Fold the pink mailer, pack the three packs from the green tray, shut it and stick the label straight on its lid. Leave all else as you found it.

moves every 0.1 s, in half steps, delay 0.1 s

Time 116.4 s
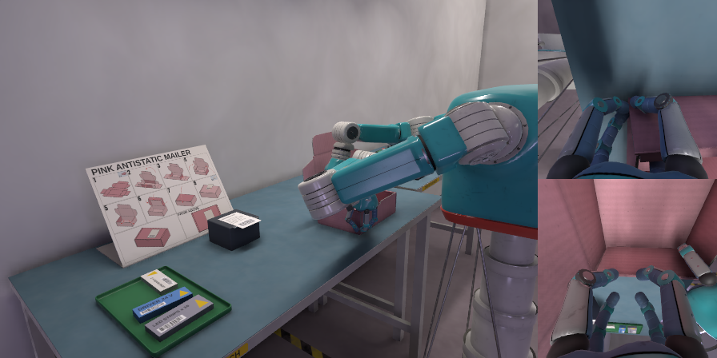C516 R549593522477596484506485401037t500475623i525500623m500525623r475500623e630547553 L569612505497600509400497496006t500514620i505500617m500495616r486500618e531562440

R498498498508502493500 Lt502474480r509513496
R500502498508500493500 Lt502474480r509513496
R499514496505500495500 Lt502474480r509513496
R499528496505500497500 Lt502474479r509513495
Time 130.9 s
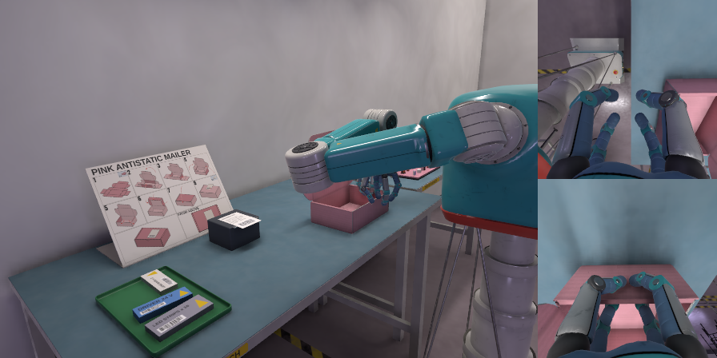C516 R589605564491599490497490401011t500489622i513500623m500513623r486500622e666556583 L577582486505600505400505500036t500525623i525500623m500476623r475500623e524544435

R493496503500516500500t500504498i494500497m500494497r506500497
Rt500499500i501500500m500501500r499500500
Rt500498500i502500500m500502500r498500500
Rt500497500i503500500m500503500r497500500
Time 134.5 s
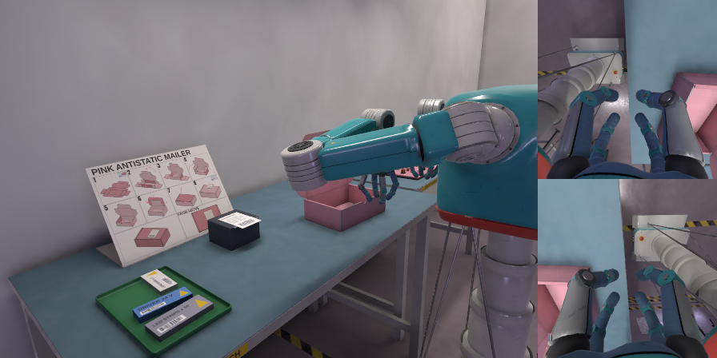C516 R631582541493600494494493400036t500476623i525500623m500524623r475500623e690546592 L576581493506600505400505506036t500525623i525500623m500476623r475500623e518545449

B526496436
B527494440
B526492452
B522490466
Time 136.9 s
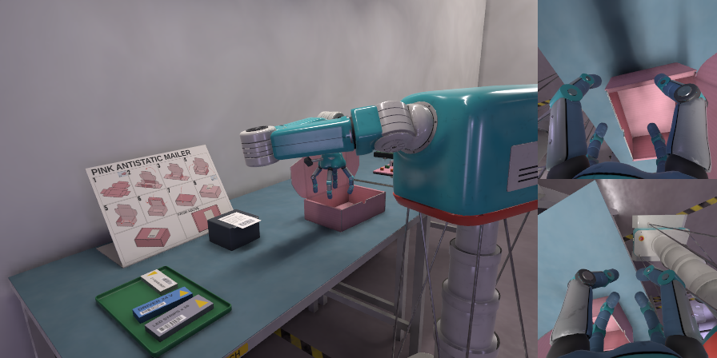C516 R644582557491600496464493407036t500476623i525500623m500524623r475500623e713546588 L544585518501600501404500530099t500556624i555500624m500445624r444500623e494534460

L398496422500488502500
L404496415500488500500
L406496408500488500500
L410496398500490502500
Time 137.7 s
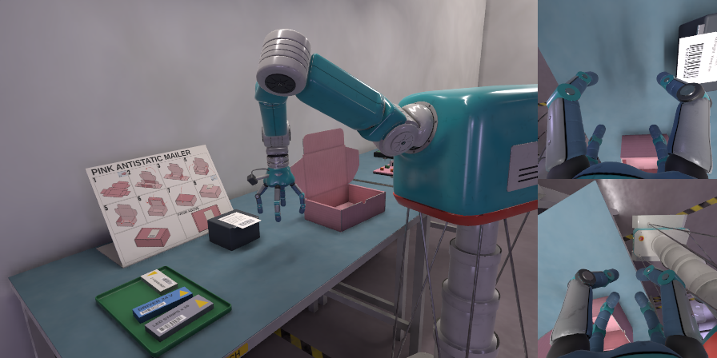C516 R644582557491600496464493407036t500476623i525500623m500524623r475500623e713546588 L500586474501600501401501512101t500557623i557500623m500443623r443500623e517485421

L423502376500490502500
L426504379500492502500
L428506382500492502500
L428506388498492502500e501516476
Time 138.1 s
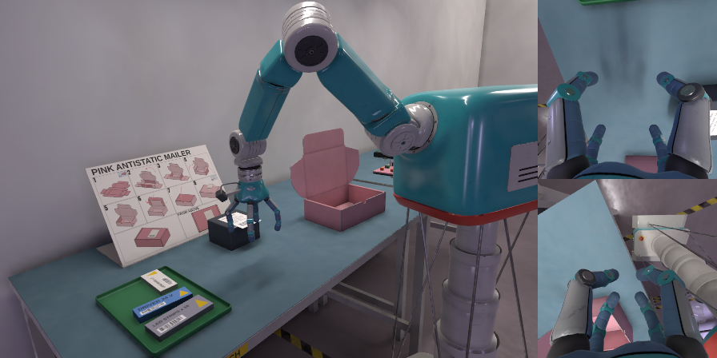C516 R644582557491600496464493407036t500476623i525500623m500524623r475500623e713546588 L486587451500600501400500505101t500557623i557500623m500443623r443500623e523481417

L429508394498494500500
L431510405500494500500
L433514416500494500500
L431528423498494502500
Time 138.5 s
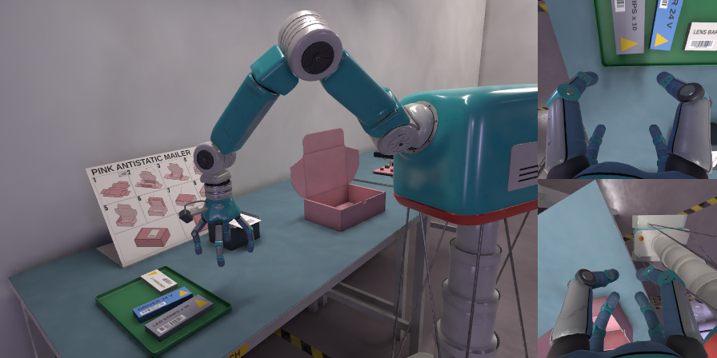C516 R644582557491600496464493407036t500476623i525500623m500524623r475500623e713546588 L470590429500600501400500499101t500557623i557500623m500443623r443500623e520488413

L430544427498494502500
L438552439
L451550452500498502500
L473528474
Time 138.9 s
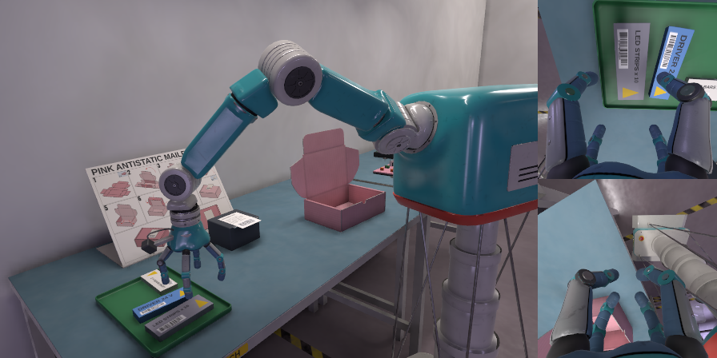C516 R644582557491600496464493407036t500476623i525500623m500524623r475500623e713546588 L455601414500600501400501495101t500557623i557500623m500443623r443500623e510500418

L492508492
L500498498
hold
hold
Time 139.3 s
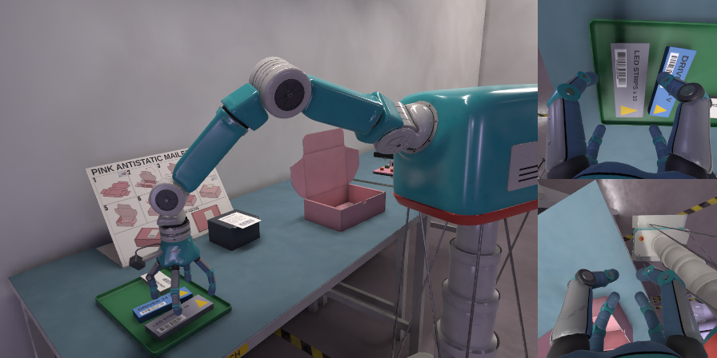C516 R644582557491600496464493407036t500476623i525500623m500524623r475500623e713546588 L453603413500600501400500495101t500557623i557500623m500443623r443500623e508502418

hold
L489502483t500497500i499500500m500501500r502500500
L476508470t500492501i493500501m500507501r508500501
L472514469t500496500i497500500m500503500r503500500
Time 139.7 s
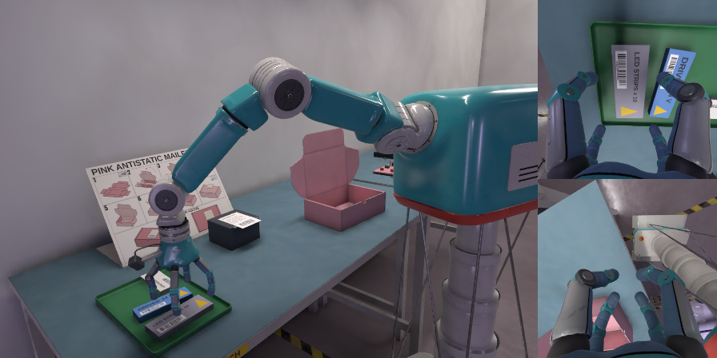C516 R644582557491600496464493407036t500476623i525500623m500524623r475500623e713546588 L451604410500600501400500495097t500554623i556500623m500444624r445500623e507505420

L475518474t500498500i496500500m500503500r503500500
L487526485t500494500i491500500m500509500r509500500
L495534495t500502500i498500500m500501500r502500500
L500538498t500496500i492500500m500509500r508500500
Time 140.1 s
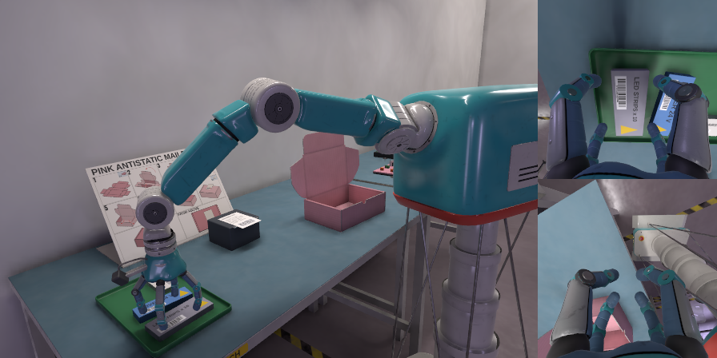C516 R644582557491600496464493407036t500476623i525500623m500524623r475500623e713546588 L448609406500600501400500495086t500549623i549500624m500450624r451500624e502512424

L500534498498502500500t500500499i497500500m500503500r503500500
L500520498t500497500i496500500r504500500
Lt500501500i499500499m500501499r501500499
Lt500496500i492500499m500508499r508500499
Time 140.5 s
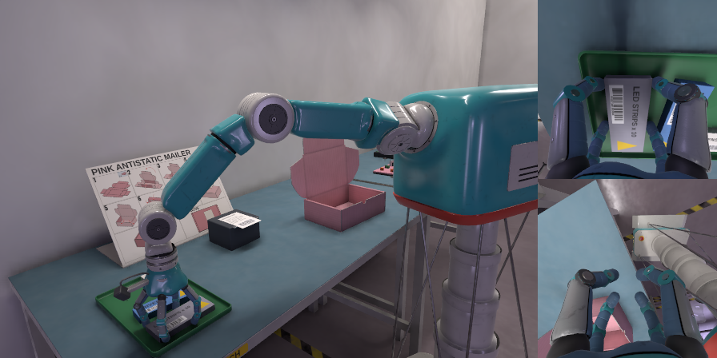C516 R644582557491600496464493407036t500476623i525500623m500524623r475500623e713546588 L447615406500600500400500496082t500549623i546500624m500454624r453500623e501516426

Lt500491500i485500498m500515498r515500498
Lt500488499i482500497m500518497r519500497
L500492500i484500497
L500468500
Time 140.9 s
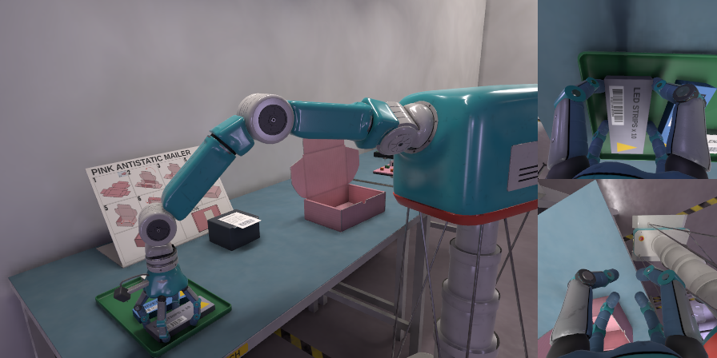C516 R644582557491600496464493407036t500476623i525500623m500524623r475500623e713546588 L448615406500600500400500496077t500547623i543500623m500456623r455500623e501516425

L503442503t500491499
L515420516
L530410533r517500498
L542416550502500500500
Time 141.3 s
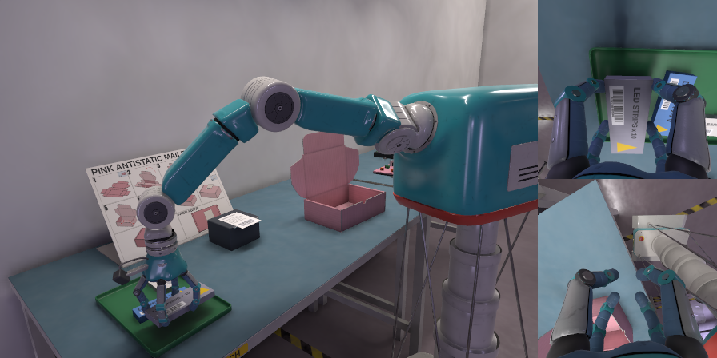C516 R644582557491600496464493407036t500476623i525500623m500524623r475500623e713546588 L449602409500600500400500496077t500547623i543500623m500456623r455500623e508502418

L552432563
L556456570500502498500
L557476574500502498500
L562488579
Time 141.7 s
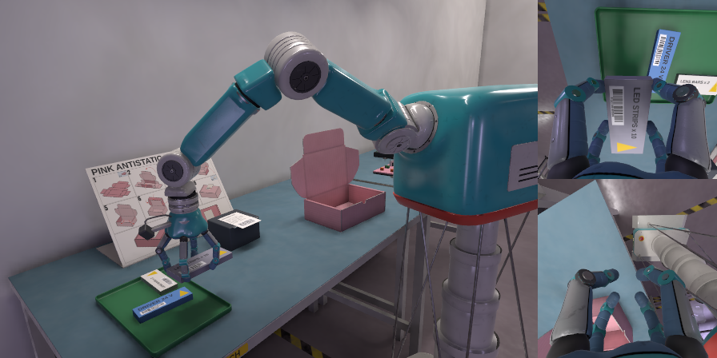C516 R644582557491600496464493407036t500476623i525500623m500524623r475500623e713546588 L462589425500600500400500497077t500547623i543500623m500456623r455500623e518490414

L567490586502502498500
L570490593
L571490598500502498500
L576492601500502498500
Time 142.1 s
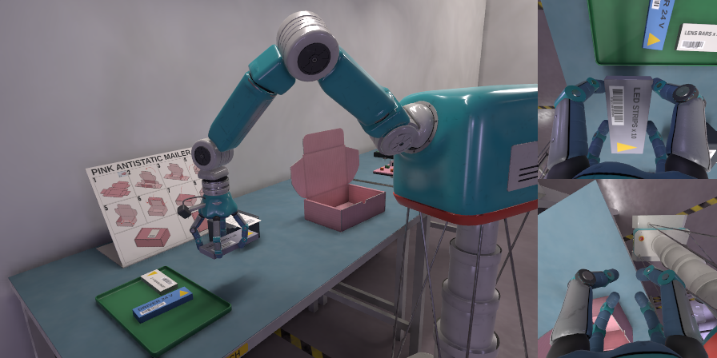C516 R644582557491600496464493407036t500476623i525500623m500524623r475500623e713546588 L476587442500600500400500499077t500547623i543500623m500456623r455500623e522483416

L579492606500502500500
L581492608500502500500
L583494608502502498500e478514518
L583496608502502498500e464532515
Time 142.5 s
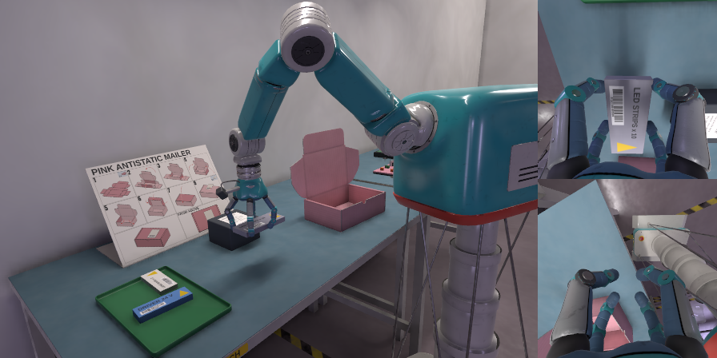C516 R644582557491600496464493407036t500476623i525500623m500524623r475500623e713546588 L495586468500600500400500501077t500547623i543500623m500456623r455500623e519482421

L583496608500502498500
L583496606500502498500
L585496605500504498500
L584498602
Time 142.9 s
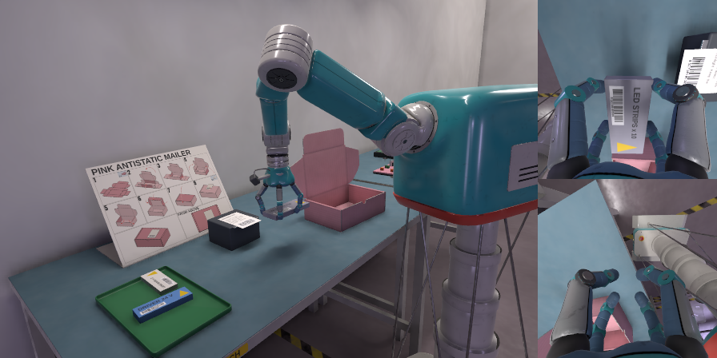C516 R644582557491600496464493407036t500476623i525500623m500524623r475500623e713546588 L511585488500600500400500504077t500547623i543500623m500456623r455500623e506499427

L583498598500502500500e427666582
L585500597500502500500e447656617
L591504598500504500500m499516498e473634641
L596512601m499516498e500614660
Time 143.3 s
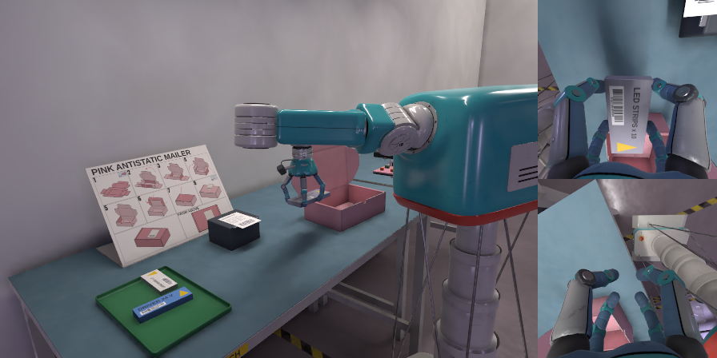C516 R644582557491600496464493407036t500476623i525500623m500524623r475500623e713546589 L530585510500600500400500505077t500547623i543500623m500456623r455500623e494532451

L600516602500504500500m499516498e523588665
L597518599m499516498
L590516592500504498500m499516498
L576514574m498516498e547526603
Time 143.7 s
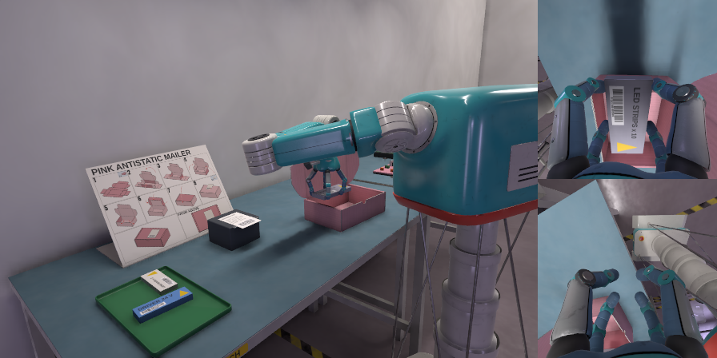C516 R644582557491600496464493407036t500476623i525500623m500524623r475500623e713546588 L551589532500600500400500507077t500547623i543500623m500456623r455500623e502548484

L557510556502502500500m498516497e535498575
L534504532m498516497e519488543
Lm498516497
Lm498516498
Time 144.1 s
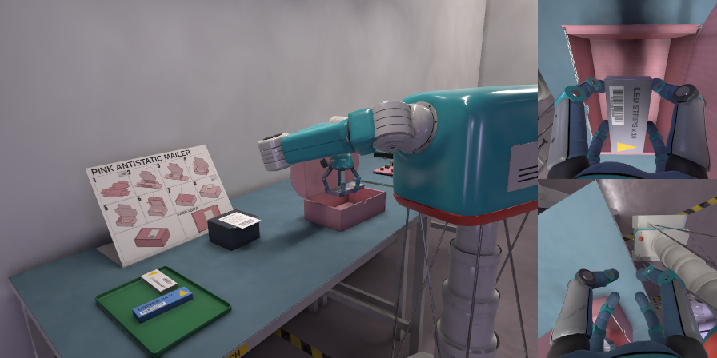C516 R644582557491600496464493407036t500476623i525500623m500524623r475500623e713546589 L561591543500600500400500509077t500547623i543500623m500456623r455500623e507547495

Lm498516498
L500502498m498516498
L500532500m498516497
L498568502m498516497
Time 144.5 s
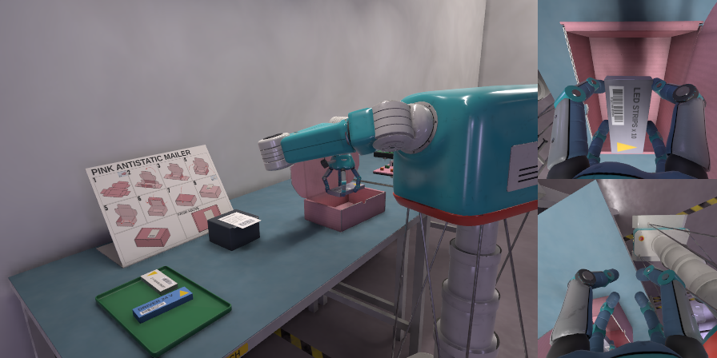C516 R644582557491600496464493407036t500476623i525500623m500524623r475500623e713546589 L561593543500600500400500509077t500547623i543500623m500456623r455500623e507549495

L495584503m498516497
L498582502m498516498
L500562500m498516498
L500536498t500493499i488500498m498513498r514500498
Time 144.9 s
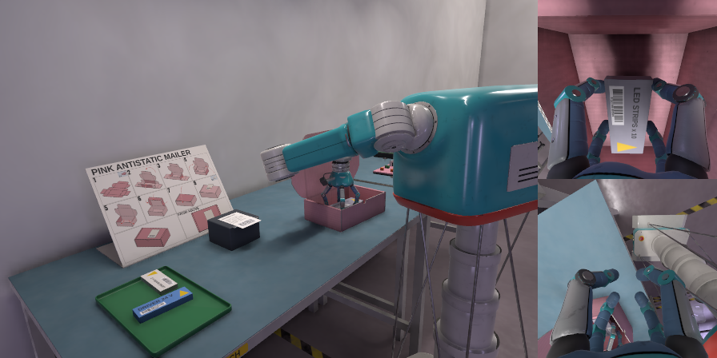C516 R644582557491600496464493407036t500476623i525500623m500524623r475500623e713546589 L560610544500600500400500508077t500547623i543500623m500456623r455500623e509557492

L500516498t500497500i496500500m499505500r505500500
Lt500501500i501500500m500499500r499500500
Lt500502500i502500500m500498500r498500500
Lt500503500i503500500m500497500r497500500
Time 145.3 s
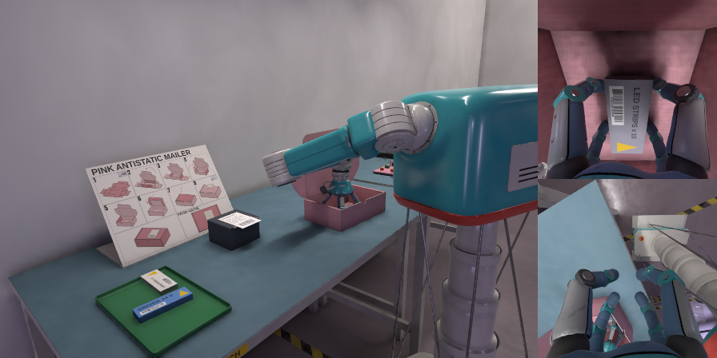C516 R644582557491600496464493407036t500476623i525500623m500524623r475500623e713546589 L560614544500600500400500509082t500549623i545500623m500454623r453500623e509558492

Lt500504500i504500500m500496500r496500500
Lt500507500i510500500m500491500r492500500
Lt500505500i508500500m500491500r492500500
Lt500501500m500491499r492500500
Lt500499500m500498500r494500500
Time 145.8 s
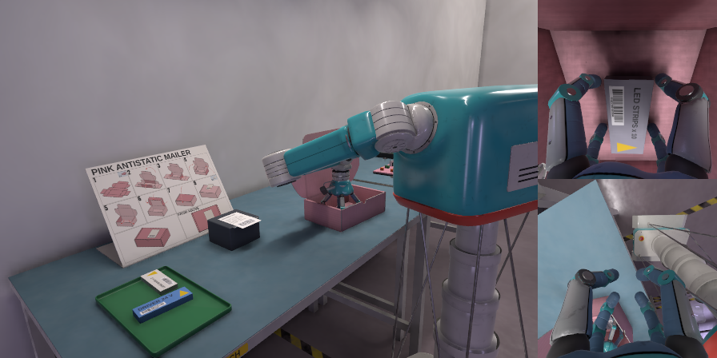C516 R644582557491600496464493407036t500476623i525500623m500524623r475500623e713546589 L560614544500600501400500508097t500555623i553500623m500445623r446500623e509559492

L500494500m500501500
L500464500
L500426500r501500500
L500404500r503500500
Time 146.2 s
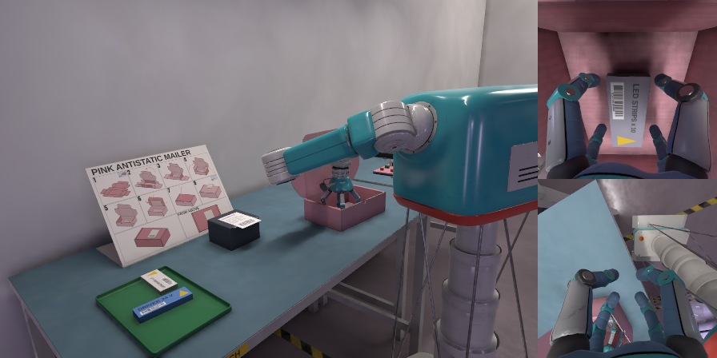C516 R644582557491600496464493407036t500476623i525500623m500524623r475500623e713546589 L560606544500600500400500508095t500554623i554500623m500446623r443500623e508555493

L498398498t500497500i496500500m500503500r504500500
L486418480498506500500t500496500i495500500m500505500r506500500
L471446457498514498500i495500500r506500500
L445464426500524498500m500504500r505500500
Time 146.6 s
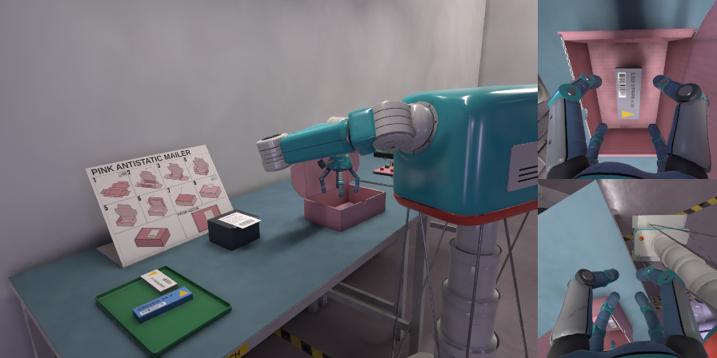C516 R644582557491600496464493407036t500476623i525500623m500524623r475500623e713546589 L557589539500600500401500513088t500551623i550500623m500449623r448500623e504546490

L423472401500532500500t500498500
L413480393500536500500t500501500i497500500m500503500r503500500
L406486395500538498500t500496500i490500500m500509500r509500500
L404492407498536498500t500501500i498500500m500502500r503500500
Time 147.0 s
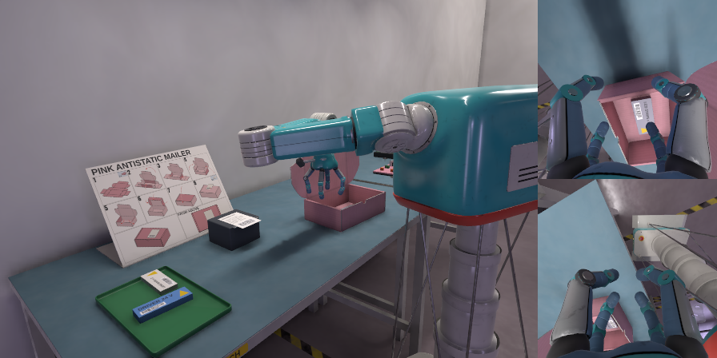C516 R644582557491600496464493407036t500476623i525500623m500524623r475500623e713546589 L538585518501600501408500539083t500550623i546500623m500453623r453500623e494534459

L402496415498534500500t500499500i502500500m500498500r499500500
L399498420500534500500r496500500
L393498419502534500500
L389498418502536502500
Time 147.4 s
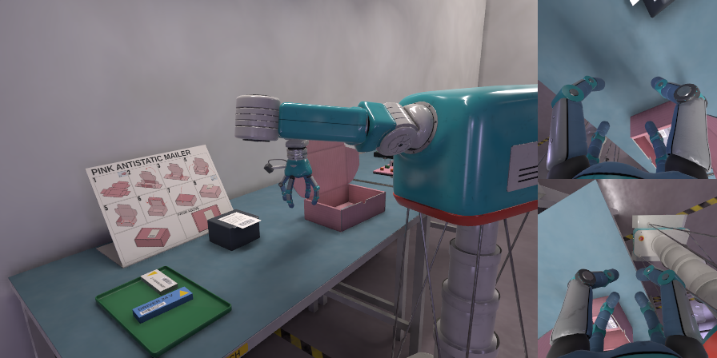C516 R644582557491600496464493407036t500476623i525500623m500524623r475500623e713546589 L513586497501600500423501564084t500549623i548500623m500452623r452500623e500511432

L385498419500538502500
L382500423500538500500e542434468
L378500422502538500500
L380502422502538502500
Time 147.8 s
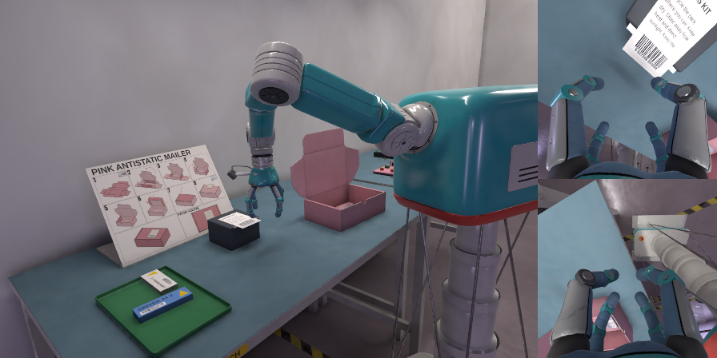C516 R644582557491600496464493407036t500476623i525500623m500524623r475500623e713546589 L490586483501600500441501581084t500549623i548500623m500452623r452500623e509494424

L384504423500538502500
L387504428500536502500
L390504433500536500500
L393506436500534500500
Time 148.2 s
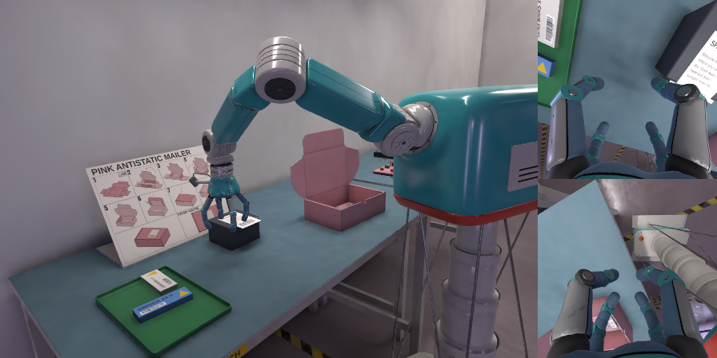C516 R644582557491600496464493407036t500476623i525500623m500524623r475500623e713546589 L465587467501600500464500593084t500549623i548500623m500452623r452500623e509496424

L398508441500532502500
L405508448500530502500
L412510454498528502500
L415524459498526502500
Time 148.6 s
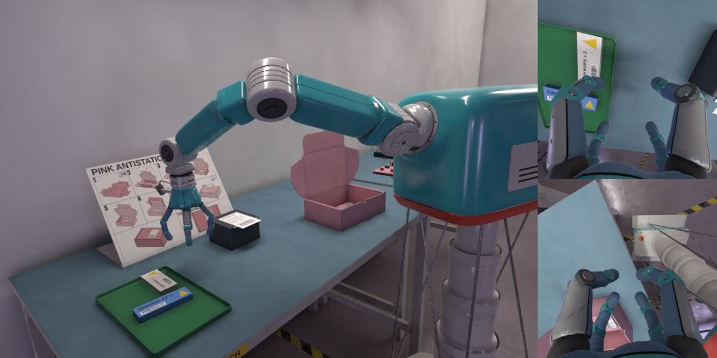C516 R644582557491600496464493407036t500476623i525500623m500524623r475500623e713546589 L441591455501600499488501599084t500549623i548500623m500452623r452500623e503507427

L416542463500524502500
L427552470500518502500
L442550477500514502500
L466532486500510502500
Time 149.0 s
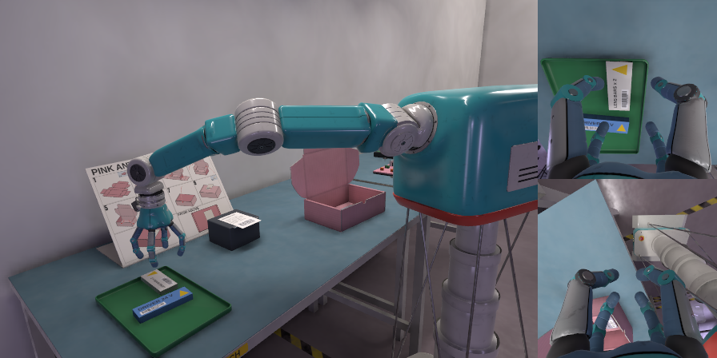C516 R644582557491600496464493407036t500476623i525500623m500524623r475500623e713546589 L428601450501600500500500600084t500549623i548500623m500452623r452500623e496527436

L487510495
L497496497
R502498498
hold
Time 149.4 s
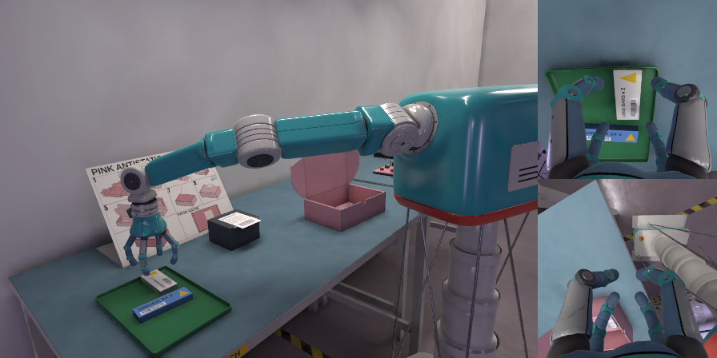C516 R644582557491600496464493407036t500476623i525500623m500524623r475500623e713546589 L426603449500600500502500600084t500549623i548500623m500452623r452500623e496530438

hold
L510528490t500501500i501500500m500499500r499500500
L518558482
L513558487
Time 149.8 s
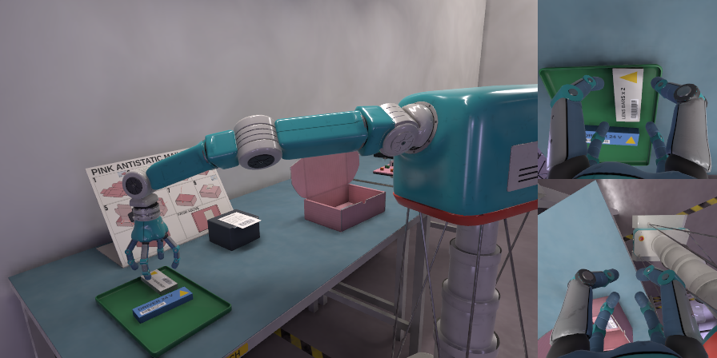C516 R644582557491600496464493407036t500476623i525500623m500524623r475500623e713546588 L429611447500600500501500600085t500549623i548500623m500451623r451500623e496532436

L503542495t500495500i496500500m500504500r505500500
L500520500i495500500m500505500
Lt500495500i495500500m500505500r505500500
Lt500495500i495500500m500505500r505500500
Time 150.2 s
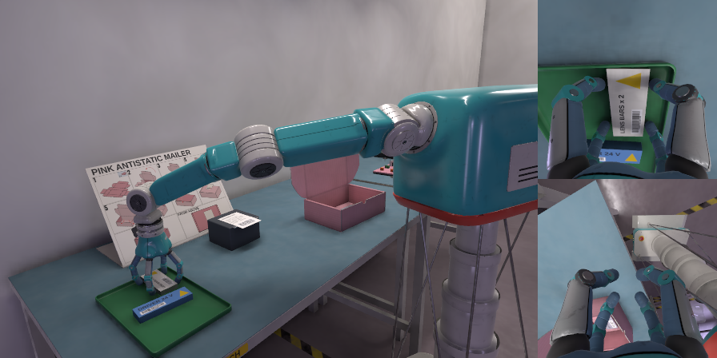C516 R644582557491600496464493407036t500476623i525500623m500524623r475500623e713546588 L429615447500600500501500600077t500545623i545500623m500455623r455500623e496536437

Lt500495500i495500500m500505500r505500500
Lt500495500i495500500m500505500r505500500
Lt500495500i495500500m500505500r505500500
L500500498t500498500i495500500m500505500r505500500
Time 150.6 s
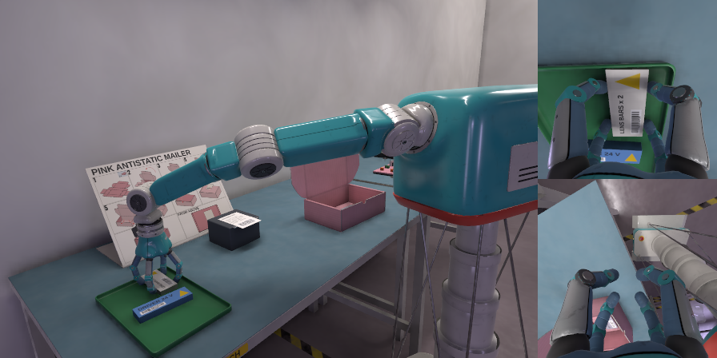C516 R644582557491600496464493407036t500476623i525500623m500524623r475500623e713546588 L429615447500600500501500600067t500540623i541500623m500460623r459500623e496536437

Li498500500m500502500r501500500
Lt500494499i492500499m500508499r508500499
Lt500489498i485500497m500514497r515500498
Lt500487497i482500496m500518496r518500496
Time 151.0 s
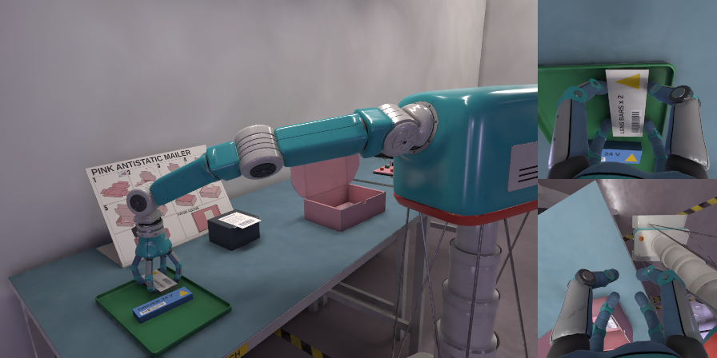C516 R644582557491600496464493407036t500476623i525500623m500524623r475500623e713546588 L429615447500600500501500600064t500539623i539500623m500462623r460500623e496536437

L500496498
L500470500m500516496
L502440500
L518416510500496500500
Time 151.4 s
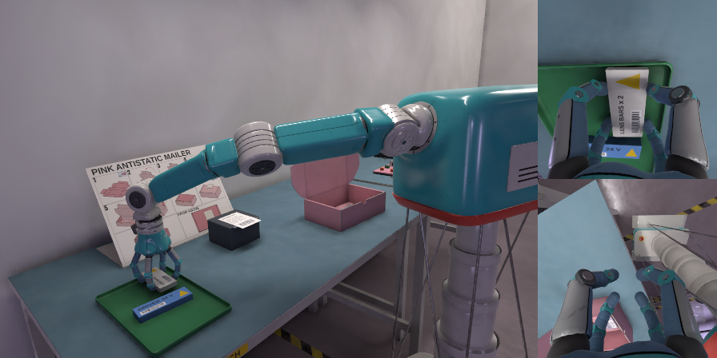C516 R644582557491600496464493407036t500476623i525500623m500524623r475500623e713546588 L429609447500600500501500600063t500538623i538500623m500462623r461500623e496531435

L536410520500490500500
L556418533500482500500
L570432544500478498500
L579456548502478498500
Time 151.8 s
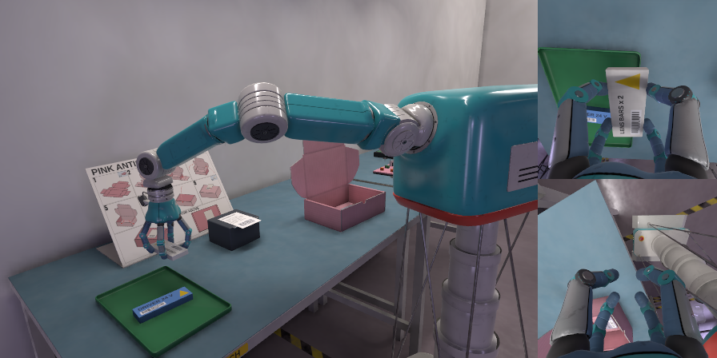C516 R644582557491600496464493407036t500476623i525500623m500524623r475500623e713546588 L440592454500600499490501599062t500538623i538500623m500462623r461500623e501510428

L583476551502476500500
L590486555500472498500
L600490559500470498500
L607490563500470498500e519470488
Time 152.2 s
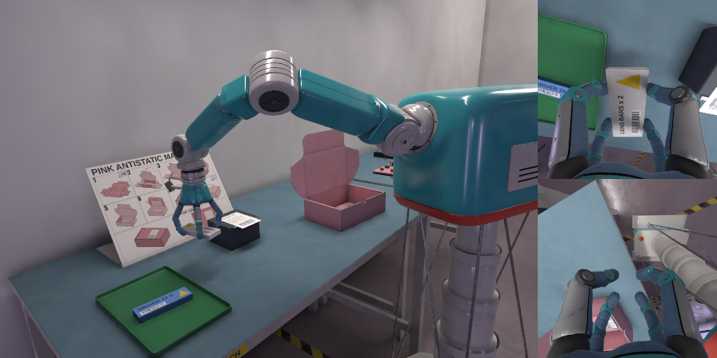C516 R644582557491600496464493407036t500476623i525500623m500524623r475500623e713546588 L460588466500600499470501596062t500538623i538500623m500462623r461500623e507498425

L611490565500468498500
L616492571500466498500
L620494569500464498500
L623494574500462500500
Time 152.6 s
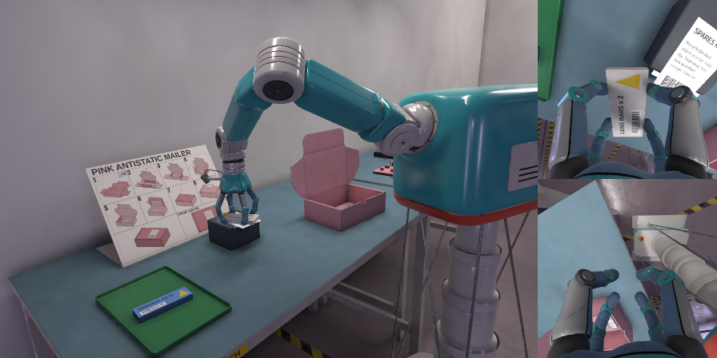C516 R644582557491600496464493407036t500476623i525500623m500524623r475500623e713546588 L488586482500600499445501584062t500538623i538500623m500462623r461500623e509495424

L621494574500462500500
L619494573500464498500
L619494575500464498500
L614496576500464500500
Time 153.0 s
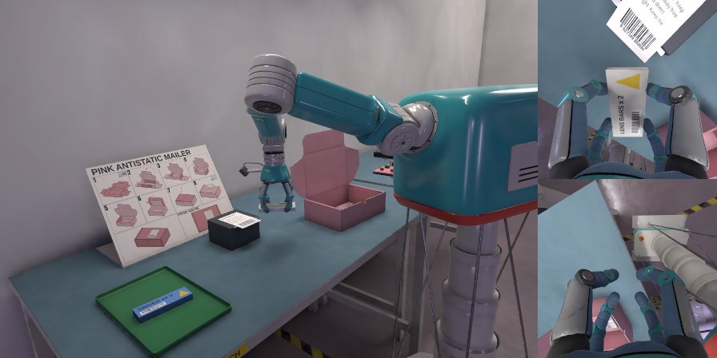C516 R644582557491600496464493407036t500476623i525500623m500524623r475500623e713546588 L514585499500600500425500566062t500538623i538500623m500462623r461500623e502506430

L608498575498464500500
L600498575498466500500e463610611
L594498574500468500500
L594500576500470500500
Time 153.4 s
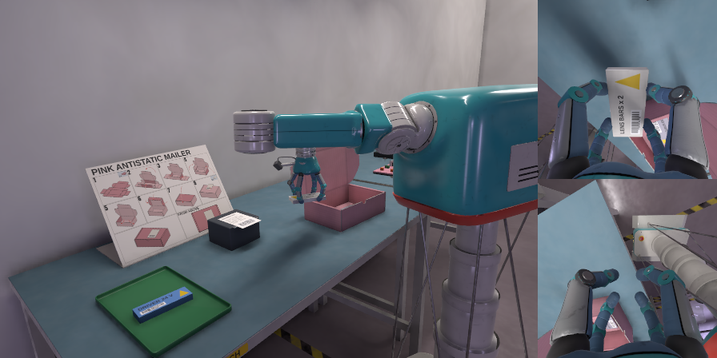C516 R644582557491600496464493407036t500476623i525500623m500524623r475500623e713546588 L533585513500600500412500548062t500538623i538500623m500462623r461500623e494530453

L589506579500470500500
L586512584500468500500
L583514588500468500500
L576516584500472500500
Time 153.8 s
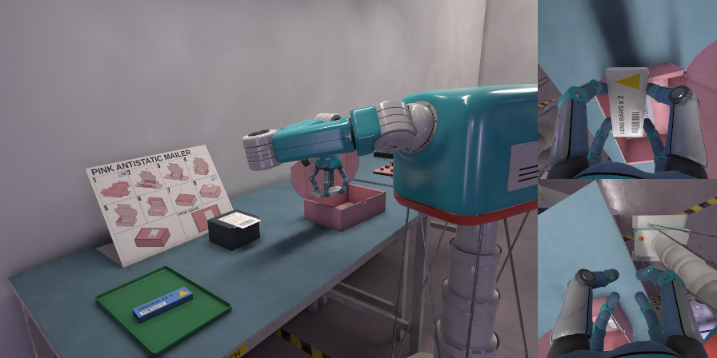C516 R644582557491600496464493407036t500476623i525500623m500524623r475500623e713546588 L554588534500600499403500524062t500538623i538500623m500462623r461500623e500544482

L569516577502474500500
L556514562502478500500
L543510546502484500500
L523504524502492498500
